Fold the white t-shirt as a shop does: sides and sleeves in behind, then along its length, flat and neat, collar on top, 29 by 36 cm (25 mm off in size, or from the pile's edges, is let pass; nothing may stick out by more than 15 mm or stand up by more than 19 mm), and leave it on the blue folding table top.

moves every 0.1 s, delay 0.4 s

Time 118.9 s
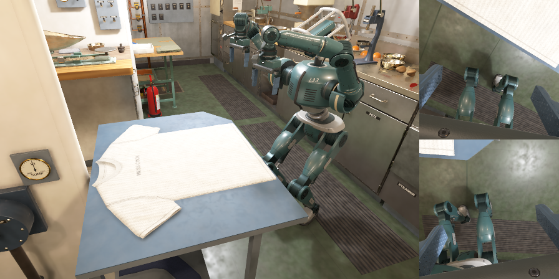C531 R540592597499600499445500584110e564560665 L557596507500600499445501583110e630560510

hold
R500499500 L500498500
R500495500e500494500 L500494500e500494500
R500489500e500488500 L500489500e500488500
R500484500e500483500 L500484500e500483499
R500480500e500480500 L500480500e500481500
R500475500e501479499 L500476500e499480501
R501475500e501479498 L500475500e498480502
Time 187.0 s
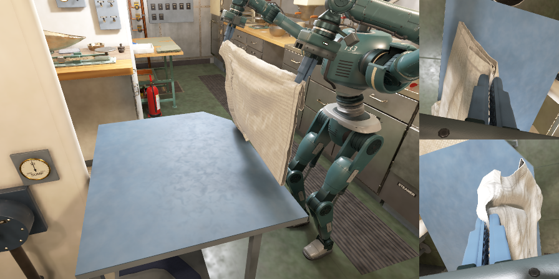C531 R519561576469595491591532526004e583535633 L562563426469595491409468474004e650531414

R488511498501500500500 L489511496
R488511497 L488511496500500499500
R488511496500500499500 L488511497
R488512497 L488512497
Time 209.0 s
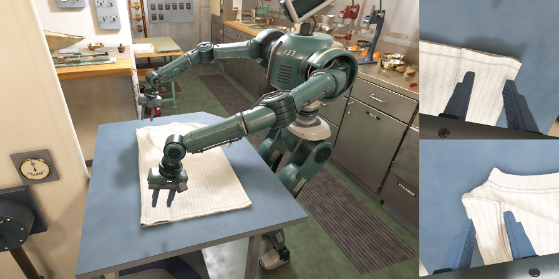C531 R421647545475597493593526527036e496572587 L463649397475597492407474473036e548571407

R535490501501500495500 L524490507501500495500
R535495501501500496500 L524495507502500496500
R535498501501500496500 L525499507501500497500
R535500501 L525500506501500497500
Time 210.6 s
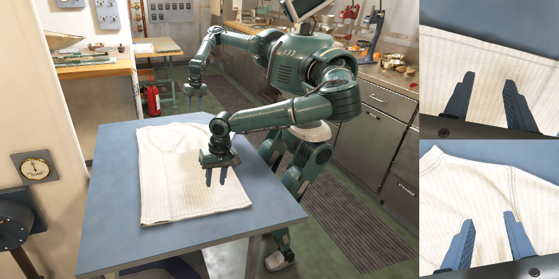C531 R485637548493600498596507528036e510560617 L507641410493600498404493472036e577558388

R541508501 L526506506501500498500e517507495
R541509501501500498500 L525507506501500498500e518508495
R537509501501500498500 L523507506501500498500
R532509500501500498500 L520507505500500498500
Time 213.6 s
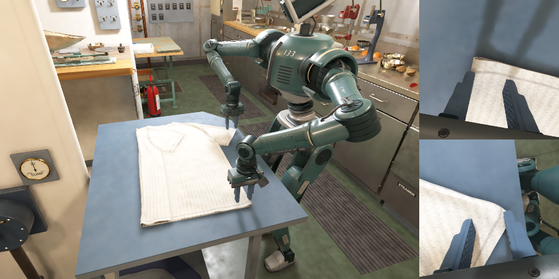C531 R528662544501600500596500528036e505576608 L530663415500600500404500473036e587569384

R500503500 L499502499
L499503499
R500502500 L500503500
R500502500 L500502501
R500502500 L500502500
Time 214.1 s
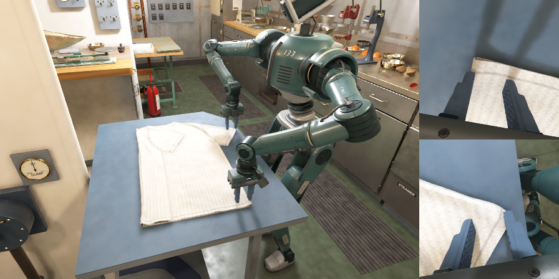C531 R528662544500600500596500528036e505576608 L530664414500600500404500473036e586569385

R500502500 L500503500
R500502500 L500503500
R500502500 L500503500
R500502500 L500503500
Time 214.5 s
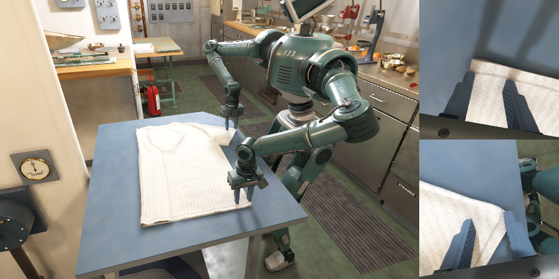C531 R528663544501600500596500528036e505577608 L530665414500600500404500473036e586569385

R500503500 L500502500
L500502500
R500502500 L500503500
R500502500 L500503500
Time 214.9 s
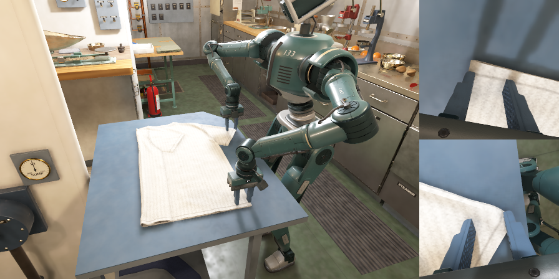C531 R528664544501600500596499528036e505578608 L530667414500600500404500473036e585570385

R500502500
hold
hold
hold
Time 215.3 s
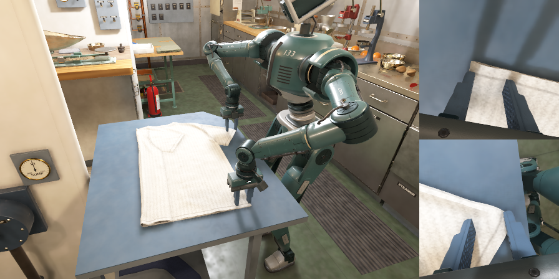C531 R528665544500600500596500528036e505578608 L530667414500600500404500473036e585570385

hold
R500501500
R500502500
R500503500
hold
R500502500501500500500
hold
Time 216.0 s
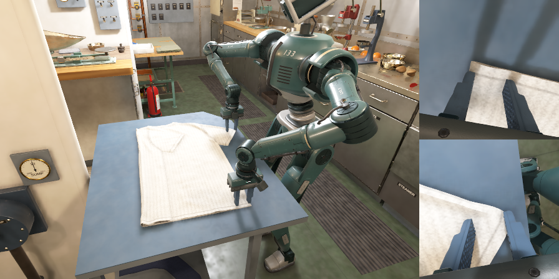C531 R528666544500600500596500528036e505579608 L530667414500600500404500473036e585570385

hold
hold
hold
R499502500500500500496 L500503500500500500496
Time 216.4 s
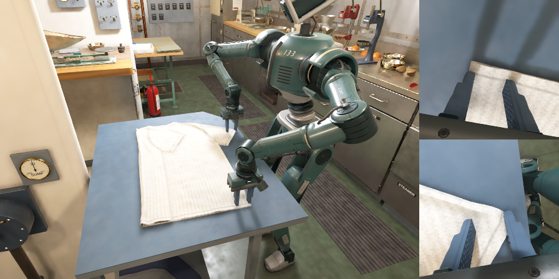C531 R528666544500600500596500528036e504579607 L530667414500600500404500473036e585570385

R498502499 L499503500
R498502499500500499494 L498502500500500500493
R497502499 L498502499
R497502499500500500496 L498502499500500500496
R497502499 L497503499
R498502500500500500496 L498502499500500500496
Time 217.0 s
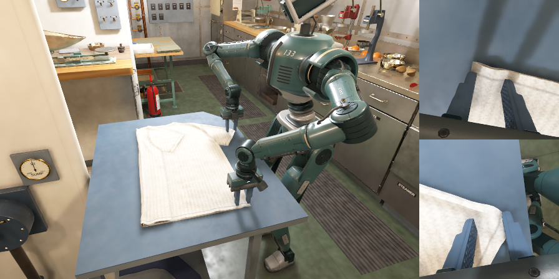C531 R528666544500600500596500528029e504579607 L530667414500600500404500473029e585570385

R497502499 L498502499
R497502499500501500496 L498503499500500499495
R496502499 L498502499
R497502500500500500495 L498502499500500500496
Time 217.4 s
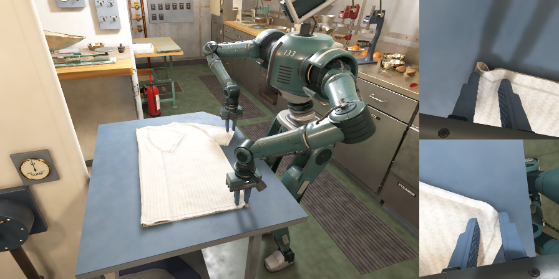C531 R527666543500600500596500528021e504578607 L529667414500600500404500473021e584570385

R497503500 L497503499
R497502500500500500494 L497502499500500500494
R495502499501500500494 L496502498500500500494
R496503499 L497503498
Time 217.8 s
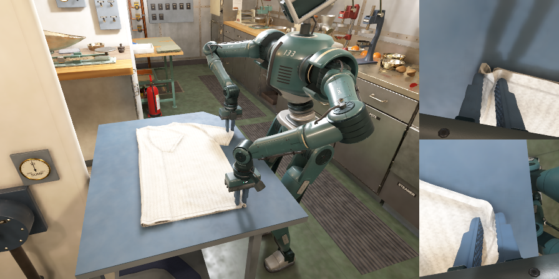C531 R526666543500600500596500528012e504578607 L528667414500600500404500473012e583570385

R497502500500500500500
R498502500
hold
hold
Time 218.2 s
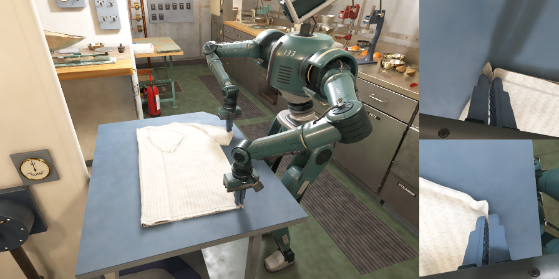C531 R525666543500600501596500528003e504578607 L526667413500600500404500473004e583570386

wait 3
R498500500 L500501500
R496496499 L499500499
R495491499 L499498499
R494486499 L499496499
R493484498 L498494500
R491482497 L498494500500499500500
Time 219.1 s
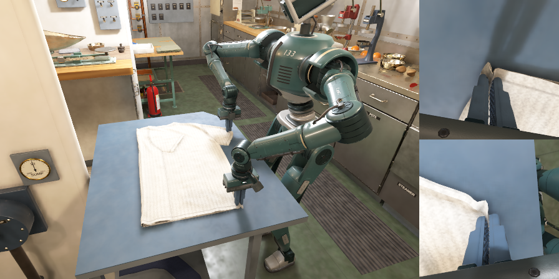C531 R524665543500600500596500528003e504577607 L526667413500600500404500473004e583570386

R490482497 L498494499501499499500
R490482497 L497494499
R489483498e500486501 L497495499500500499500
R488483497 L497495499500500498500
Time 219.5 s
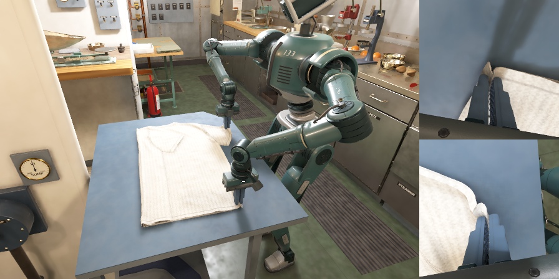C531 R521659542500600500596500528003e505573608 L525665413500600500404500473004e583570385

R488482497 L496495499501500498500
R488482497 L496495499501500498500
R487483497 L496495499500500498500
R487484497 L495496499500500498500
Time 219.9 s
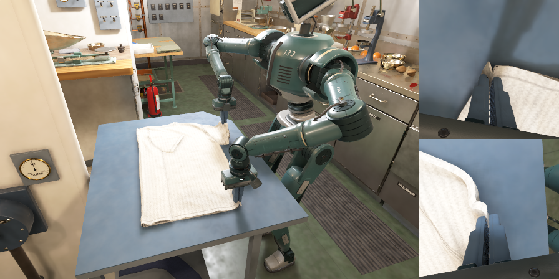C531 R517651541500600500596500528003e505567609 L524662413502600501404502472004e582569386

R486485496 L495496499501500498500
R486486496 L495496499501500498500
R485488496 L496497498500500498500
R484489496 L496498499500500498500
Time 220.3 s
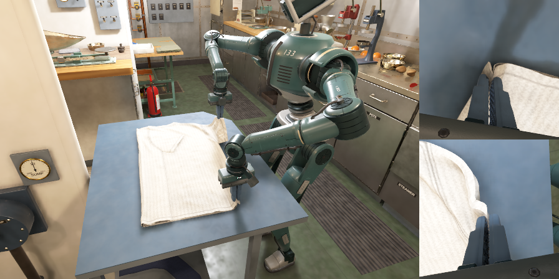C531 R511643539500600500596500528003e505563610 L522660412505600501404505472004e580568386

R483490496 L495498499501500497500
R483490496 L495498499501500497500
R482491496 L495499499501500497500
R481491495e497494493 L495499499501501497500
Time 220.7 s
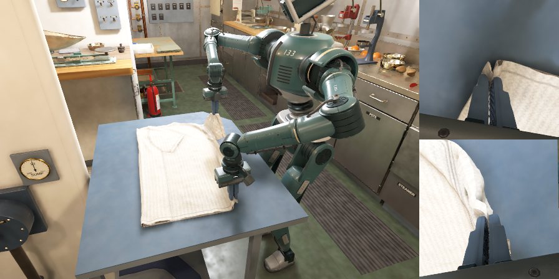C531 R505637537500600500596500528003e505560609 L521659412508600502404508472004e578568387

R480492495e497493493 L495498499501500497500
R480493495 L495498498
R480494495 L495499499501500498500
R480494495 L495499499501500497500
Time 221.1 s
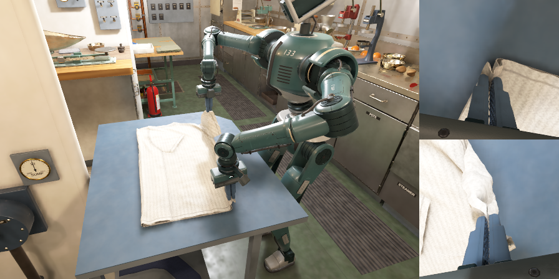C531 R497633535500600500596500528003e504558607 L518658411512599504405513472004e574568388

R480496495 L495499499500500497500
R481498495 L495500499500501497500
R481500495 L496500499501500497500
R481502495500500500500 L496500499501500497500
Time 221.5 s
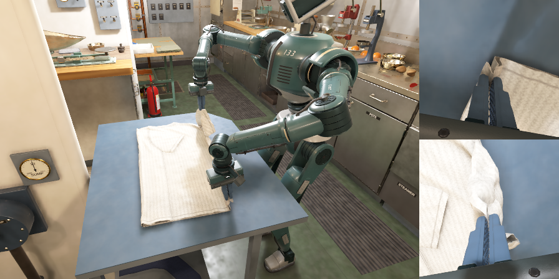C531 R488629533500600500596500528003e503557604 L516657411516599505405517472004e571568390

R480504495500500499500 L495501499501500497500
R480506496 L495501499501500497500
R481508495500500499500 L495501499501500497500
R481508495 L495501499501500497500
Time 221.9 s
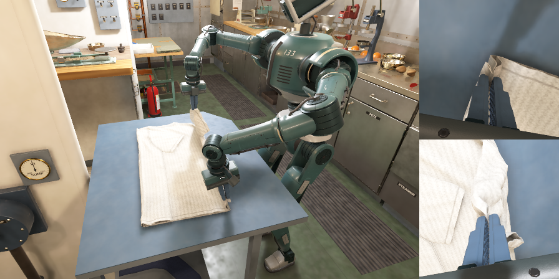C531 R479629531500600500596500528003e501558600 L514657410521598506406522473004e567569392

R481509495 L495502499501500497500
R481511495501500499500 L496502499501500497500
R482511496 L496502499501500496500
R483511496500500499500 L496502499500500497500
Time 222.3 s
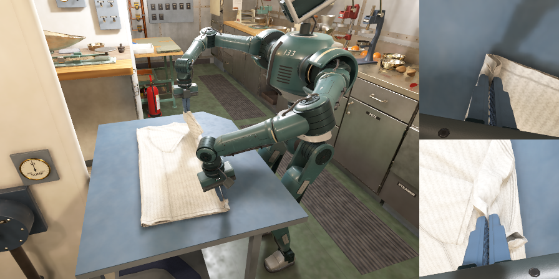C531 R470631528502600500596498528003e498560594 L511657410525596508407527473004e563570394

R483511496 L497502500500500497500
R484511496500500500500e496506485 L497502499501500497500
R485512496500500499500e496505483 L496503499501500497500
R486513496e497507485 L497503498501500497500
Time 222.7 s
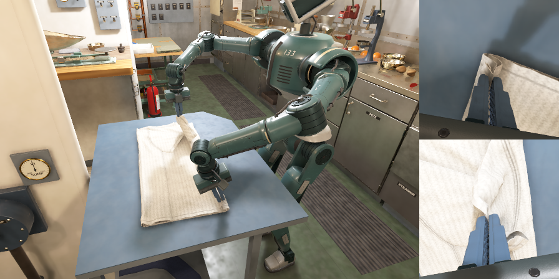C531 R462636526504600501596496528003e496564588 L509658409530595509409532473004e559572397

R487515497501500499500 L497503499
R487515497 L497502499500500498500
R488515496500500499500 L497503499501500497500
R488517497 L497504500501500497500
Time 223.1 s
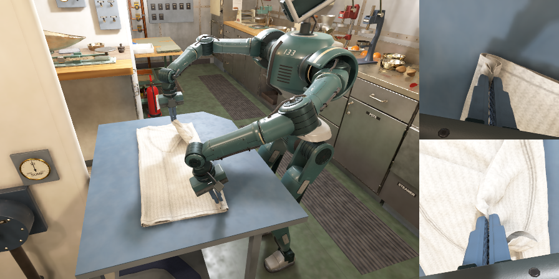C531 R455641524506600501596494527003e495567581 L508659409534593510410536474004e556574400

R489518497500500499500 L498504500500500498500
R490518497 L498504500500500498500
R491517498 L498504499501500498500
R492515498500500500500 L498503499501500498500
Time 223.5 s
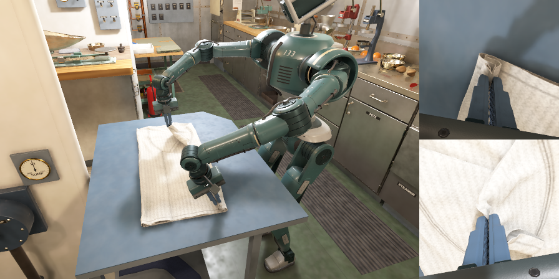C531 R450648523508600502596492527003e494573573 L507661408538592512412540474004e553577402

R494511499501500499500 L499502499
R497508499 L499502500500501499500
R498504499
hold
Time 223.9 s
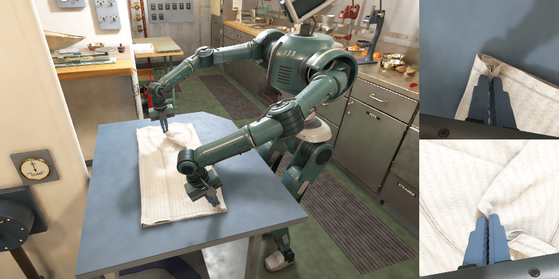C531 R445656522509600502596491527003e495579566 L506662408541590512413543475004e550579405

hold
hold
hold
hold
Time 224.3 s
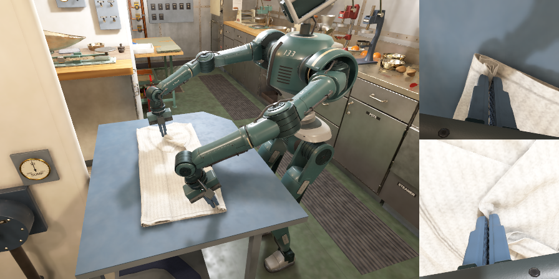C531 R444659521510599503596490527003e496581562 L505663408542590512414544475004e549580406

R498501499499500501500 L500500500500499500500
R496501499499500502500
R495502499499500503500
R494502498499500504500
R494502498499500504500
R495502499499500504500
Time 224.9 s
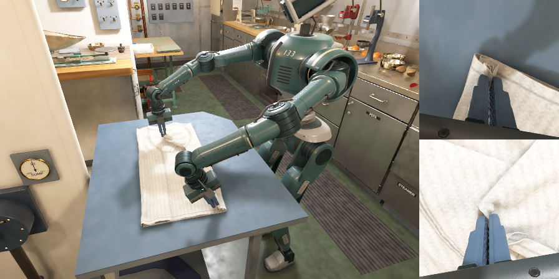C531 R443659521508600502596492528003e496581563 L505663408542590512414544475004e549580406

R497502499499500503500
R498501499499500502517 L499500500500500501516
R497501499 L498499499499500503500
R496500499500500501500 L496497498498500505500
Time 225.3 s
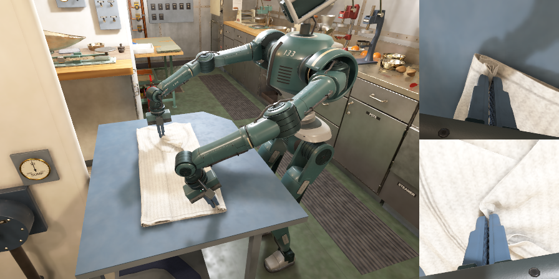C531 R441660520502600500596498527003e496581564 L505663408542590513414544474004e549580406

R497500499500500501500 L496497498498500506500
R497500499499500502500 L496498499498500506500
R497500499499500503500 L497499500498500506500
R497500499500500503500 L497500499498500507500e508492492
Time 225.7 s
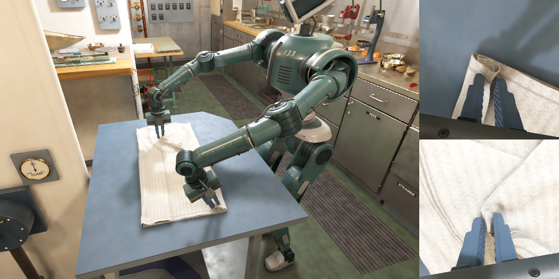C531 R439660520500600500596500527020e496581563 L504662407538592511412540474020e551578404

R496500498500500503500 L495501499499500507500
R494500496499500503500 L493501498499500506500
R492501495498500504500 L491502497498500506500
R490500494498500505500 L489502497498500506500
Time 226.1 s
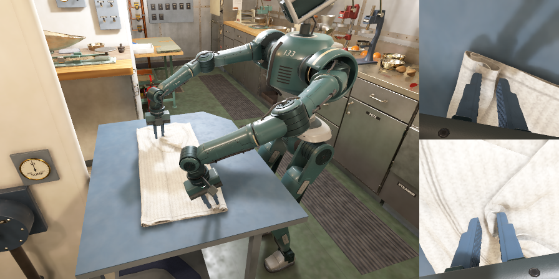C531 R438660519496600499596504527020e496581564 L503662407529595508409530473020e554575401

R489500494499500505500 L489502497498500506500
R489500494499500505500 L489502497498500506500
R489500493498500506500 L488501497499500506500
R489500493498500506500 L487500496499500506500
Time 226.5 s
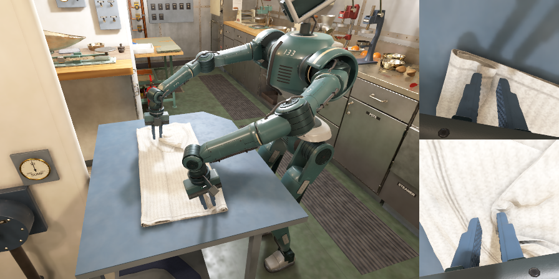C531 R435660517490599497596510527020e496581563 L499663406520598506406521472020e555575400

R489499494499500506500 L487499496498500507500
R489498495499500506500 L487497497498500507500
R490494496499500505500 L488494497498500506500
R491490496498500505500 L489490497498500506500
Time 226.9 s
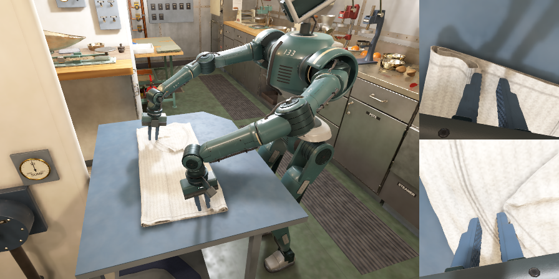C531 R430660514482598494594519527020e496582560 L494663404511599503405511472020e555575400

R493487497499500504500 L491486497
R495483499499500503500 L493482498
R497480500 L495480499
R498480500 L496480499
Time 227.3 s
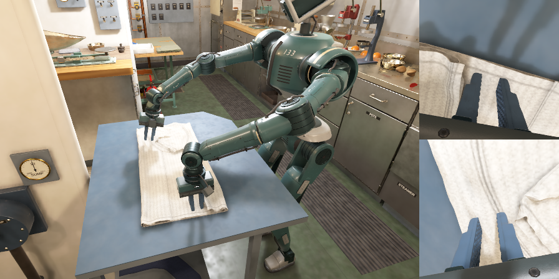C531 R425658512474596492593527526020e496581560 L488661403501600500404501472020e556573399

R499488499 L498487499
hold
R500500500
hold
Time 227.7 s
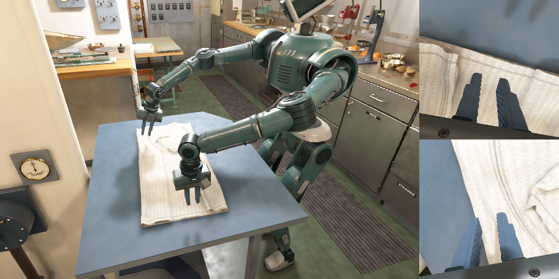C531 R424650512471595491592530526020e495576562 L486652402500600500404500472020e556570399

hold
B501504498
B501510495
B502516491
B503522488
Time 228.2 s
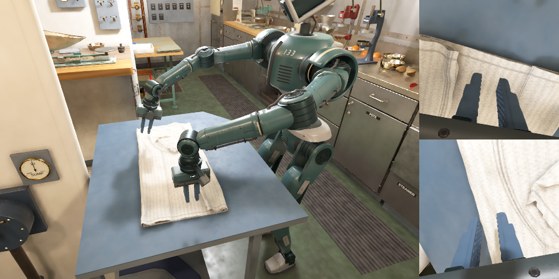C531 R424649512472595491592530526020e495575562 L486651402500600500404500472020e556569399

B504527486
B504531484
B504532482
B504533482
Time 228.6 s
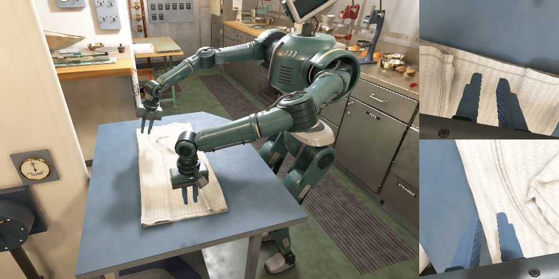C531 R425649510471595492592530524020e497575558 L484651398500600500403500474020e554569394

B504532482
B504530484
B504527486
B503522488
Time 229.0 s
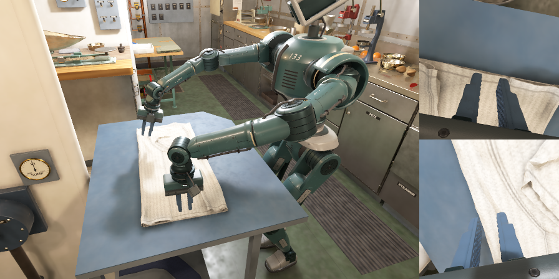C531 R426649505471595494594530519020e502575550 L480651390500600500402500479020e549569382

B502516491
B501509494
hold
B500501500
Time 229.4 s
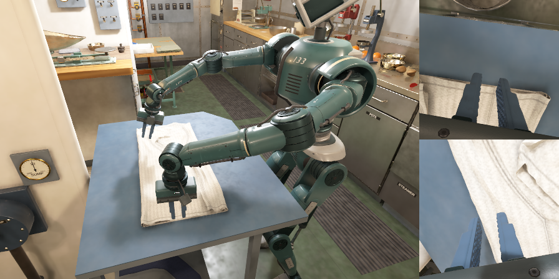C531 R428649500471595495594530515020e505575542 L476651384500600500401500484020e545569372

hold
B501502499
B501504498
B501505497
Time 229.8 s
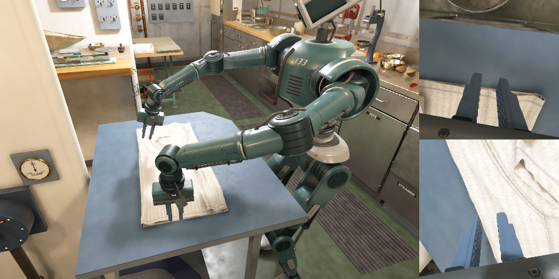C531 R428649500471595495595530514020e505575540 L475651383500600500401500485020e544569370

B500505497
B500506497
B501507497
B501507496
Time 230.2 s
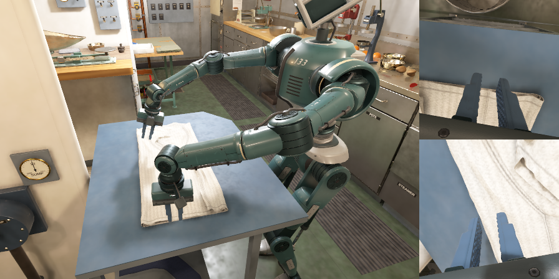C531 R428649499471595495595530513020e506575539 L474651382500600500401500485020e543569369

B501508496
B501508495
B501509495
B501509495
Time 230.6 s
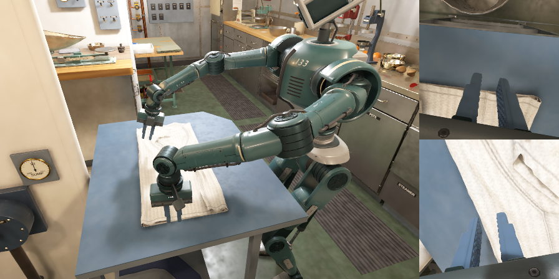C531 R428649498471595496595530512020e506575538 L473651380500600500401500486020e542569367

B501510495
B501510495
B501510494
B502510494
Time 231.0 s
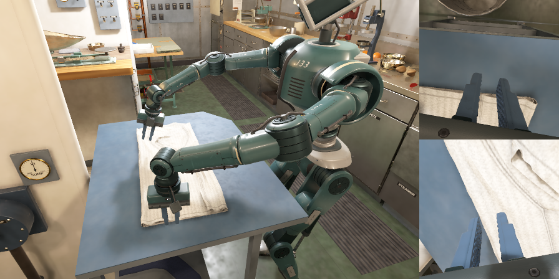C531 R429649497471595496595530511020e507575535 L472651378500600500401500488020e541569364

B502510494
B501511495
B501511495
B501510495
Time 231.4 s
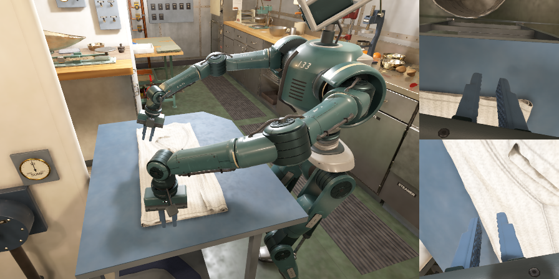C531 R429649495470595497595530509020e508575532 L470651376500600500401500490020e539569361

B501509494
B501509494
B501509495
B501509496
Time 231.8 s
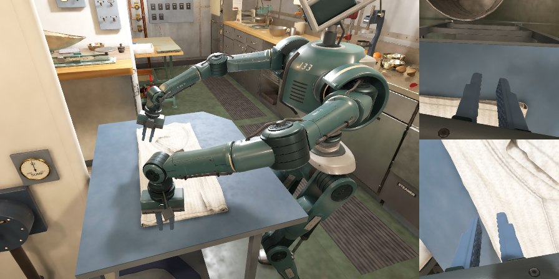C531 R429649493470595497595530507020e509575529 L468651374500600500400500491020e537569357

B501509496
B501508496
B501507496
B501506497
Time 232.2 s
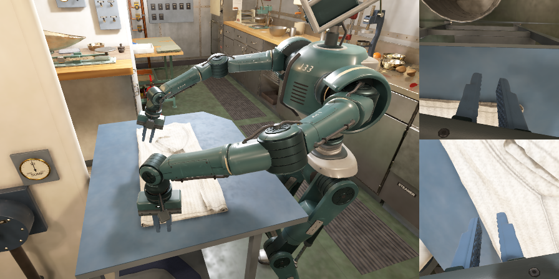C531 R430649492470595498595530506020e510575527 L467651372500600500400500493020e535569354

B501505497
B501504497
B500503498
B500503499
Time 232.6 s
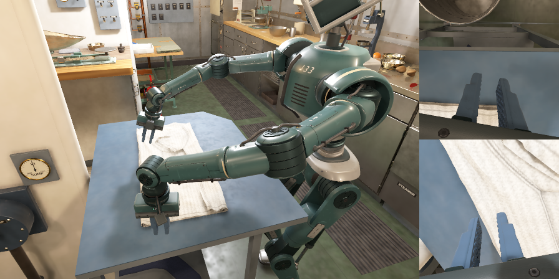C531 R430649491470595498595530505020e511575524 L466651370500600500400500494020e533569351

hold
hold
hold
hold
